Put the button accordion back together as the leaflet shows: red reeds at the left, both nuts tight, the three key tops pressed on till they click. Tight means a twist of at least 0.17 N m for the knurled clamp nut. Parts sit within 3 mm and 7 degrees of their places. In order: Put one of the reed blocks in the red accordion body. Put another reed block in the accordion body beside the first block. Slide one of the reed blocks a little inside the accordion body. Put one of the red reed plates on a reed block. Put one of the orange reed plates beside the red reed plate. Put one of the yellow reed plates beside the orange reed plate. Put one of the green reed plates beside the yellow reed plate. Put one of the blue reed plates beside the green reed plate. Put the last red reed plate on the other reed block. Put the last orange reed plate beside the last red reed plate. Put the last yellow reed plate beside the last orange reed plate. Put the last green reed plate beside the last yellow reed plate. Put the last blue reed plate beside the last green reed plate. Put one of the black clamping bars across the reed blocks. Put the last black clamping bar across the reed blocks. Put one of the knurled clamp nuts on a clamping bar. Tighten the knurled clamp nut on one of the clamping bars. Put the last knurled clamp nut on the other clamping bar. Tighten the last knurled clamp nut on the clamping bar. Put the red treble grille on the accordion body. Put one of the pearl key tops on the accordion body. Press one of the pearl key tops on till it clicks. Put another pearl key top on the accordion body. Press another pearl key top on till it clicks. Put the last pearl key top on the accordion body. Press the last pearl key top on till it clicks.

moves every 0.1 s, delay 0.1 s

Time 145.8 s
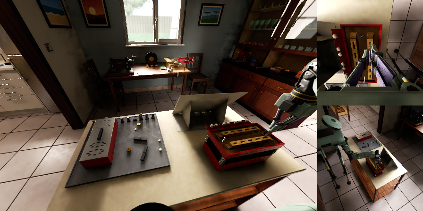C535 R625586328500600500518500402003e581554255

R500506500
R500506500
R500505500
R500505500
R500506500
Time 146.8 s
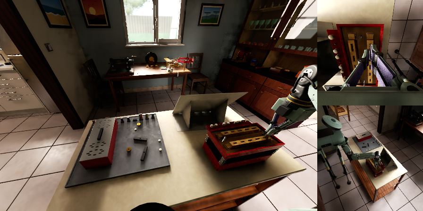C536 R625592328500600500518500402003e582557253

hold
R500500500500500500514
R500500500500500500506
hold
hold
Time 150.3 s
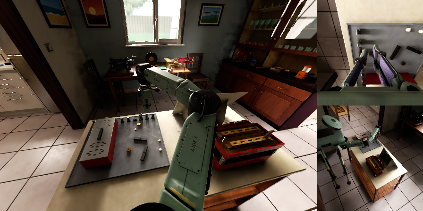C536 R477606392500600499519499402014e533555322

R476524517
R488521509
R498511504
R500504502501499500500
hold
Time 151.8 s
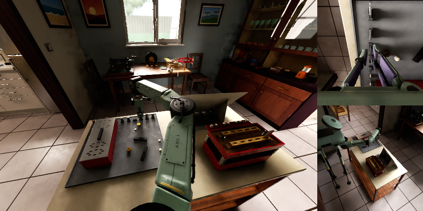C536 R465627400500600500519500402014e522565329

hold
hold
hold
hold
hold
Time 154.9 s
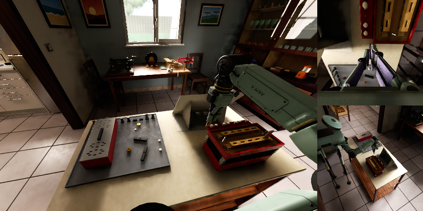C536 R565586343500600500519500402003e579551258

R561494478
R562495479499500499500
R562495480e497492488
R560497481e497492493
R550503484e500499497
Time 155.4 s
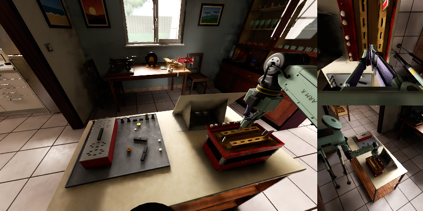C536 R597583332499600500518500402003e580551248

R538511489e502505498
R521514495
R507511499
R501506501
hold
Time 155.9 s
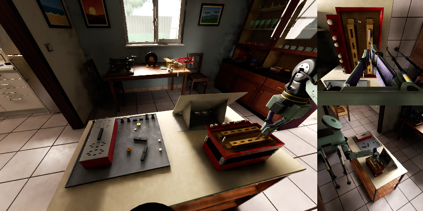C536 R614587326500600500518500402003e581552247

hold
hold
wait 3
R500502500
R499504500
R499505500
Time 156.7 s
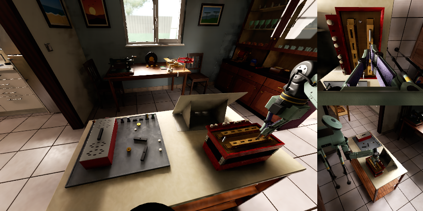C535 R614588327500600500518500402003e581553247

R500505500
R500506500
R500506500
R500506500
R500506500
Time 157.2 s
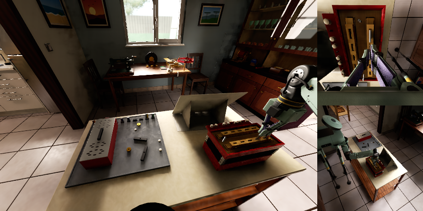C536 R614591327500600500518500402003e582554246

R500506500
R500505500
R500505500
R500504500
hold
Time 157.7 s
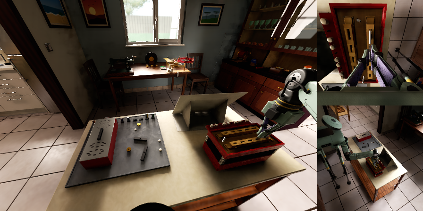C535 R614594327500600500518500402003e582556245

hold
R500500500500500500514
R500500500500500500506
hold
hold
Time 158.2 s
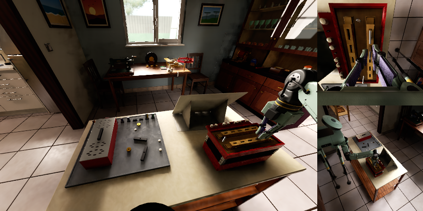C536 R614594327500600500518500402012e582556245

hold
hold
R500484500
R496470501500500500505
R480469506
R464479512
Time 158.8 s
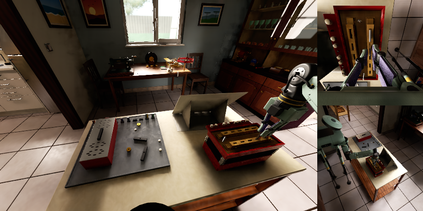C536 R613588327500600500518500402013e581552246

R449490518500500500497
R441497522
R437501524
R438502525
R439502526
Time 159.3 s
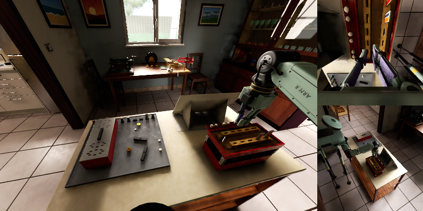C535 R587582336501600500518500402014e579547250

R439501527500499501500e496501530
R439502528e495503535
R440503529e491499537
R441502530e488501541
R440502531e484500544
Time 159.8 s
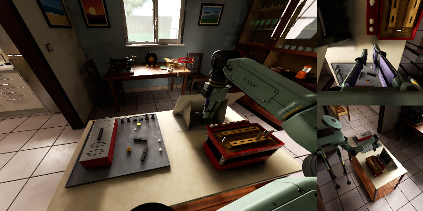C536 R555583351500600500519500402014e575546266

R442504532e481500544
R441506533
R444512533
R446518533501499500500
R447524534
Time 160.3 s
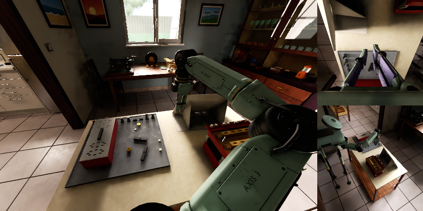C535 R524586368500600499519499402014e564545290

R450527534
R450528535
R451529535
R452529536
R454529535
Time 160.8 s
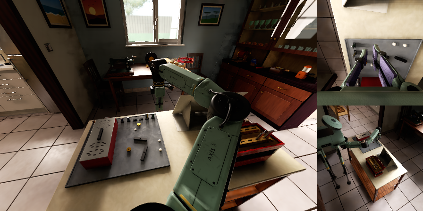C536 R496600386501600499519499402014e546551313

R460530532
R467531527
R480527518
R490522510501499501500
R499512504
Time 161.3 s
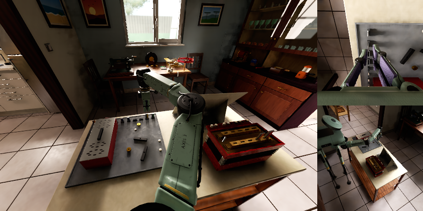C536 R477615401500600499520499402014e527560326

R501505501
hold
hold
hold
hold
R500511500
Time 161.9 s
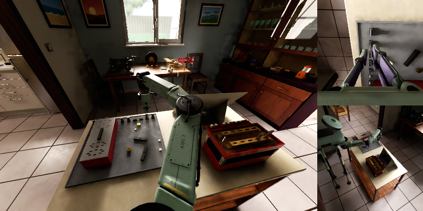C536 R476618402500600500520500402014e527562327

R500523499500501500500
R500525499
R500519500
R500510500
hold
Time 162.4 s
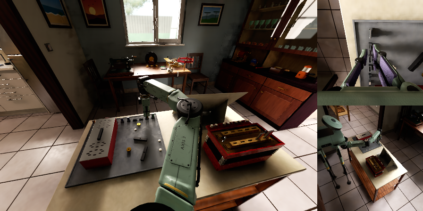C536 R476627402500600500519500402014e528566327

hold
R500500500500500500486
hold
hold
hold
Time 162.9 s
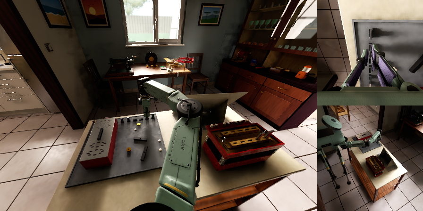C536 R476628402500600500519500402006e528566327

hold
hold
hold
hold
hold
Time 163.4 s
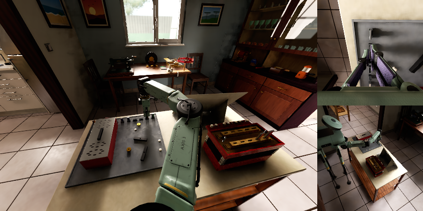C536 R476628402500600500519500402003e528566327

hold
R500482499
R503464497
R514456488
R526458478
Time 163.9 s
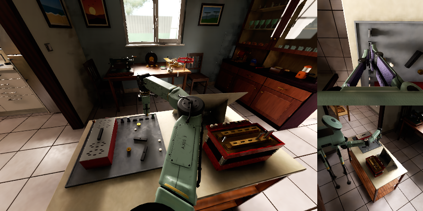C536 R477619401500600500519500402003e528563327

R536464470
R541467465e541483471
R544469463
R546471463
R547476464
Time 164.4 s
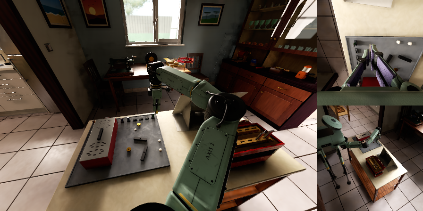C535 R497600384500600501519501402003e547552312

R550481463
R551487464
R554491463
R555493464
R555494465499501500500
